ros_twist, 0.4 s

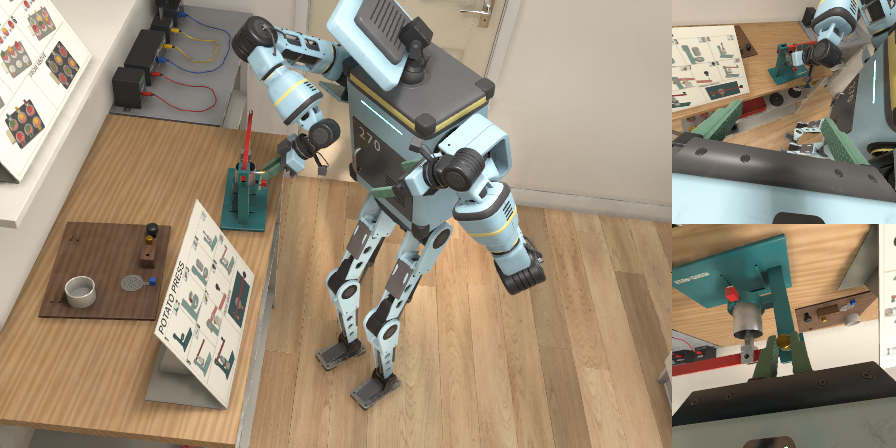R 380 -141 204, 57 -42 -71, 60 80 0, 18. L 308 254 444, 16 -76 -63, -97 -25 5, 110. Base. Camera 1274 1127 1533, -49 -53 -70, -79 60 10

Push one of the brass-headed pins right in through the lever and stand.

right_twist: {linear: {x: 0.035, y: -0.027, z: -0.001}, angular: {x: 0.00, y: 0.00, z: 0.00}}
right_gripper: {position: 0.000}
left_twist: {linear: {x: 0.000, y: 0.000, z: 0.000}, angular: {x: 0.00, y: 0.00, z: 0.00}}
left_gripper: {position: 0.110}
cmd_vel: {linear: {x: 0.000, y: 0.000}, angular: {z: 0.000}}
